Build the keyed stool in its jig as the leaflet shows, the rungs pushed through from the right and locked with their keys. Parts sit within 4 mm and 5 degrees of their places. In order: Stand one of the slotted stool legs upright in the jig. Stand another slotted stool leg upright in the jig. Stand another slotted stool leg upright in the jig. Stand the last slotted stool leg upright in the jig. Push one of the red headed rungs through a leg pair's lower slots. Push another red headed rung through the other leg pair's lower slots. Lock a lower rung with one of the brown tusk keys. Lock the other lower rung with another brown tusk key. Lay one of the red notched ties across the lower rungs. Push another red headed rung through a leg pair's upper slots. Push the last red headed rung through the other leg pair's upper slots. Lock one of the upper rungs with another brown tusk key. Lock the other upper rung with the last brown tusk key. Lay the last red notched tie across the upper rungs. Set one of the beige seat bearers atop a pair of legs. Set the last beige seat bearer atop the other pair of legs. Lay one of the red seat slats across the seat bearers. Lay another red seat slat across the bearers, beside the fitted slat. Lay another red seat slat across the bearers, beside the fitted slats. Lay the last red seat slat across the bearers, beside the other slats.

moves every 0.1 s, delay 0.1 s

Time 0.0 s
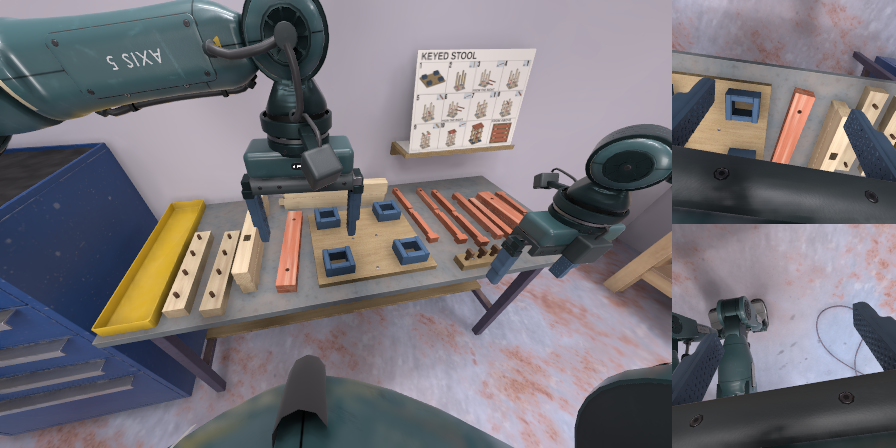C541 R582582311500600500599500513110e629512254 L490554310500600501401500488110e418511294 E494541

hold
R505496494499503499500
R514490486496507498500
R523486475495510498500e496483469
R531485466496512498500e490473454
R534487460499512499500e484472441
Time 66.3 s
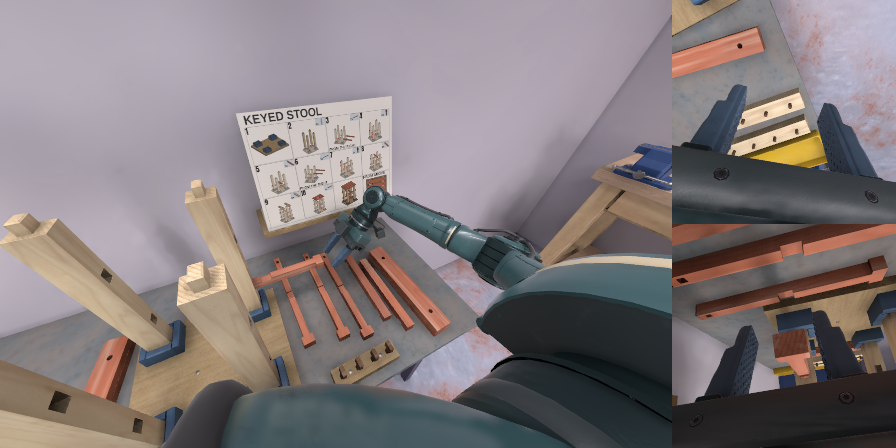C541 R494625357442576471545501410048e579580319 L386573221501600501482501402061e399535149 E475541

hold
hold
hold
hold
hold
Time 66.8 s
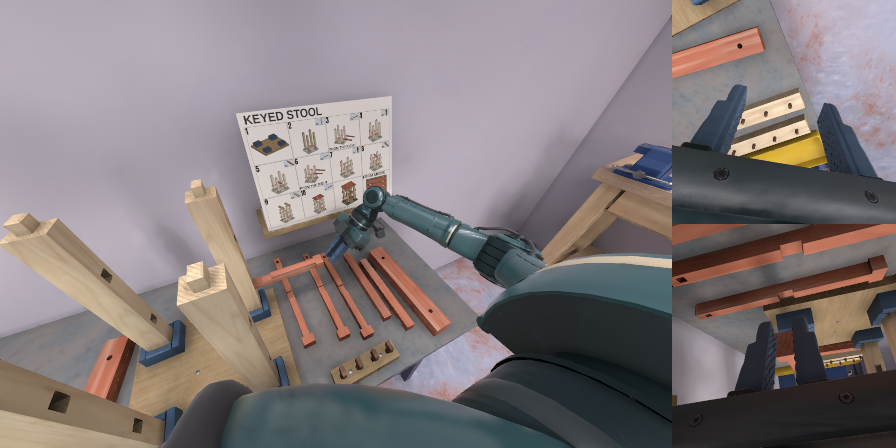C541 R494625357442576471545500410014e579580319 L386572221501600501482501402061e399535149 E475541

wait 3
R494500497
R488500494
R482500492
R479500490
R474500487
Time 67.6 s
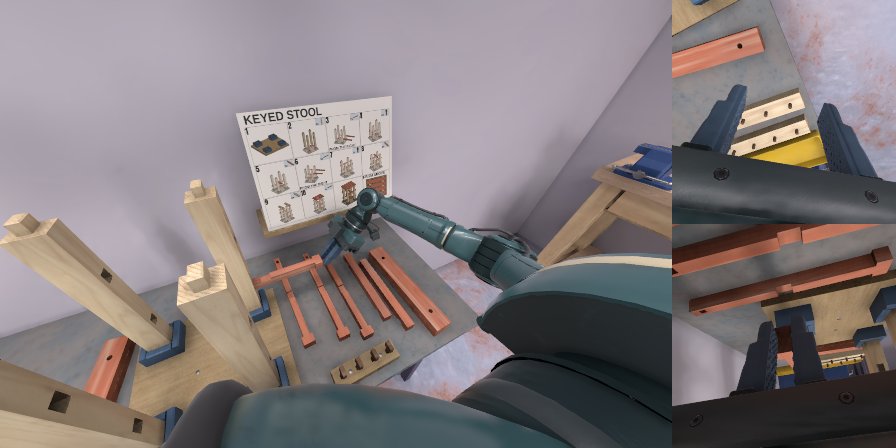C541 R488625354442576471545500410014e576581320 L386572221501600501482501402061e399535149 E475541

R471500486
R470499486
R471499487
R475500488
R479500490
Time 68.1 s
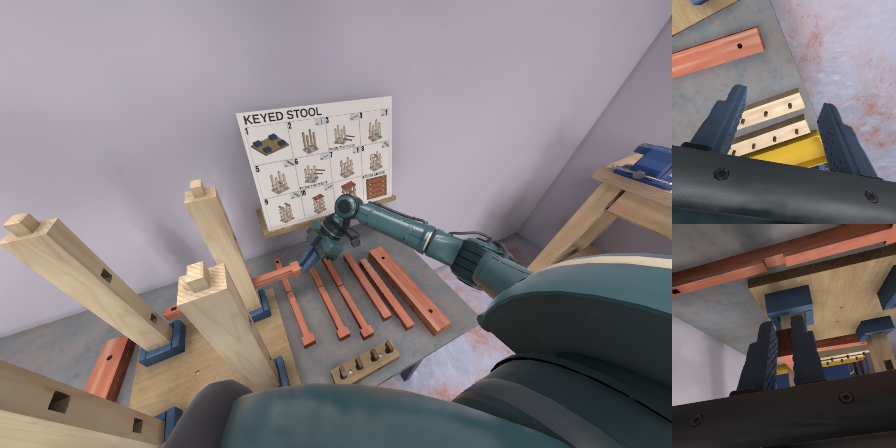C541 R473625347442576471545500410014e568584321 L386572221501600501482501402061e399535149 E475541

R480500490
R478500490
R475500488
R473500488
R472499487
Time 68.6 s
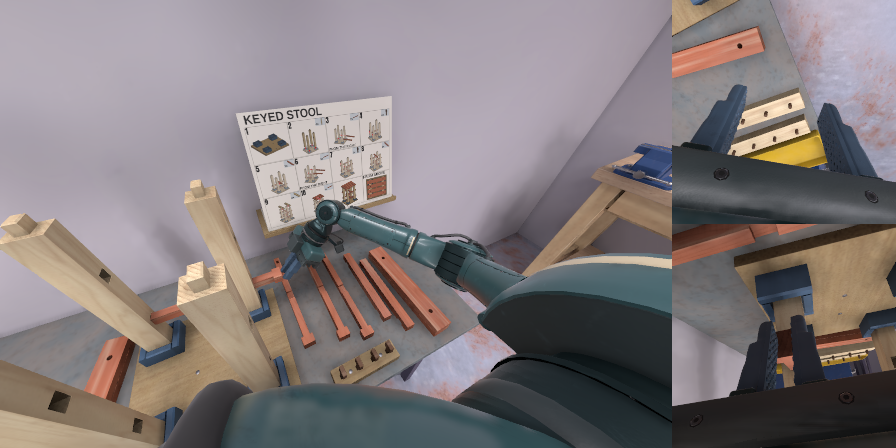C541 R462625342443577472544500410014e560586321 L386572221501600501482501402061e399535149 E475541

R471498485
R470498483e482501501
R475499486
hold
R494500497
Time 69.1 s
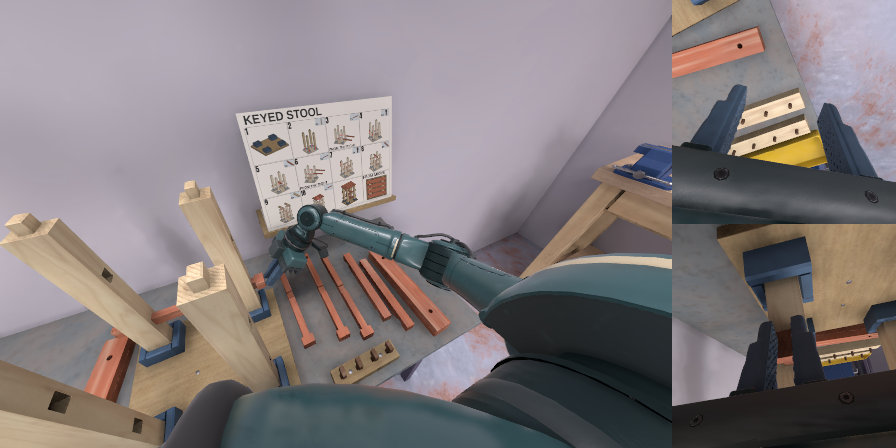C541 R453625337442577472545500411014e553586322 L386573221501600501482501402061e399535149 E475541

hold
hold
R507500503
R514500506
R512500506
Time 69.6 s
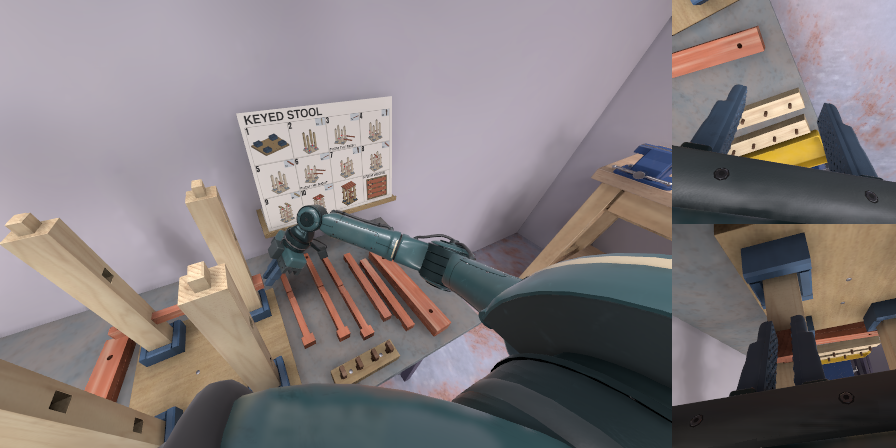C541 R456625338442576472545500410014e555586321 L386573221501600501482501402061e399535149 E475541

hold
hold
R511493505
R521487509501499500500
R522489507506492498500
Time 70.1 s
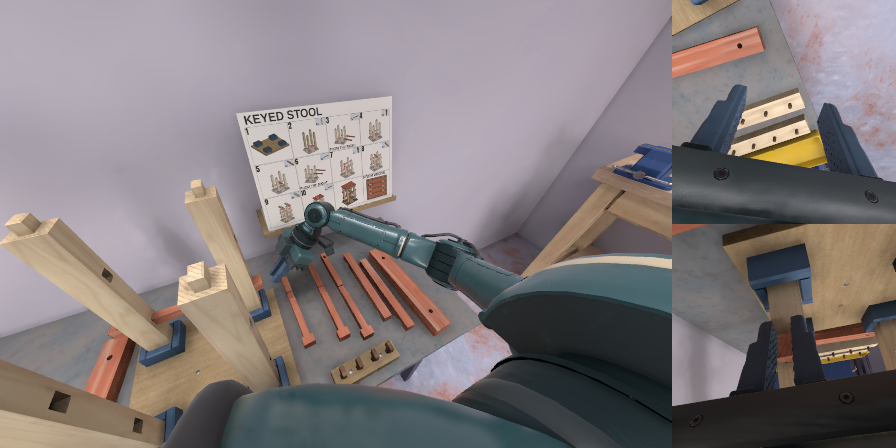C541 R461622341442576472545501411014e560584322 L386573221501600501482501402061e399535149 E475541

R515497499510483496527
R510505493513476494500
R508510489514473493500
R507512488514471493500
R507511488513471494500
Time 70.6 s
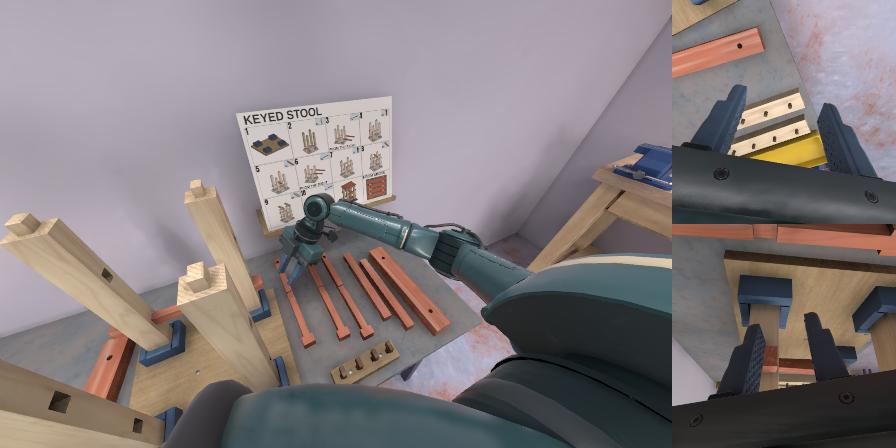C541 R467625337462587470577513438041e557581325 L386573221501600501482501402061e399535149 E475541

R507511489512471494500
R507510489512470494500
R507509489512470495500e491492505
R507509490513471496500
R507508490514471497500
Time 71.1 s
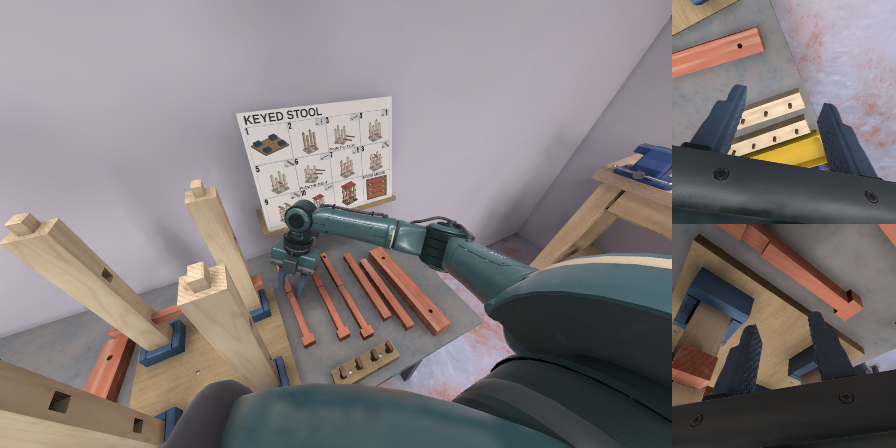C541 R471630332484596477598514489041e552577327 L386573221501600501482501402061e399535149 E475541

R507508489514471497500
R507508489514472496500
R507508490513472495500
R506508492510476495500
R504506495507483495500
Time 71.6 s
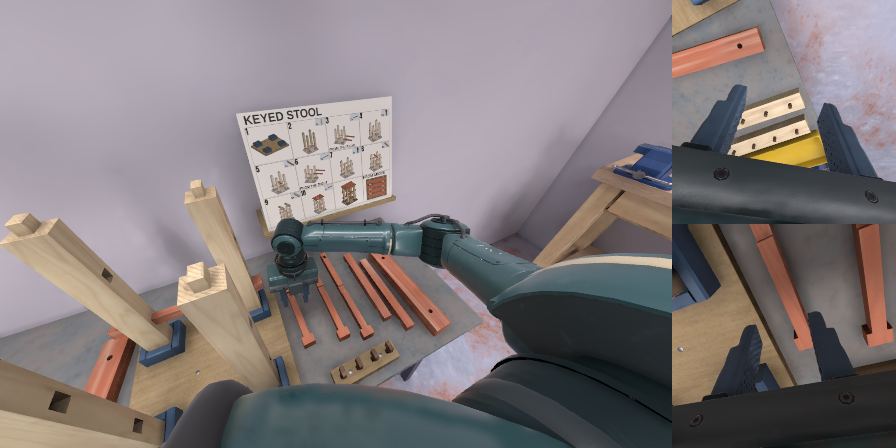C541 R474634327497600496592504540041e551576328 L386573221501600501482501402061e399535149 E475541

R502504497504490497500
hold
hold
hold
R500512500
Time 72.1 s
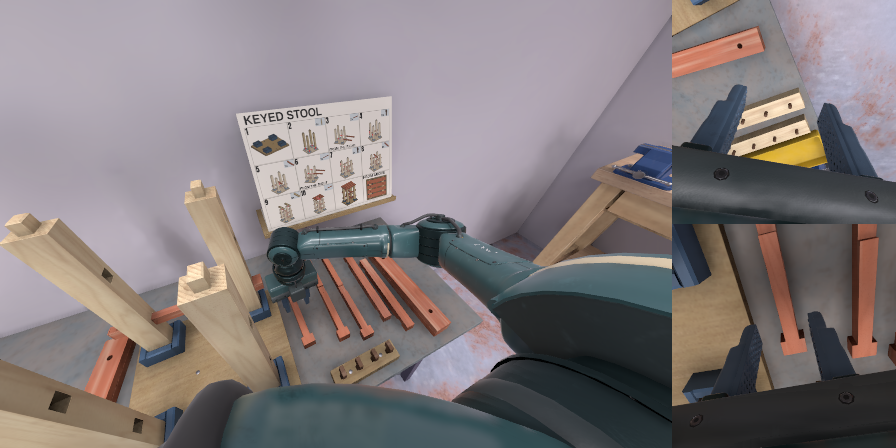C541 R475635326500600499588500548041e550576328 L386573221501600501482501402061e399535149 E475541

R500524501
R500531500500501499500e496509495
R499532500
R500532500
R500529500
